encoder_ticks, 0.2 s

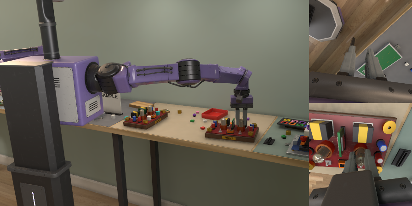R joints 117 79 44 59 -48 -90 -10, 432 -688 70, 0 0 -100, 21 -98 0, 19. L joints 124 78 65 128 -43 -112 18, 390 290 184, -1 -1 -100, 92 38 -1, 23. Torso joints 722. Base. Camera -1060 -872 600, 89 36 -28, 36 -93 -5
3376,2949,2548,2715,1497,1019,1935,19,3456,2934,2783,3505,1561,771,2253,23,722,0,0,2048

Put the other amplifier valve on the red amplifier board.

3350,2936,2542,2699,1512,1046,1914,0,3455,2928,2783,3502,1562,773,2254,23,722,0,0,2048
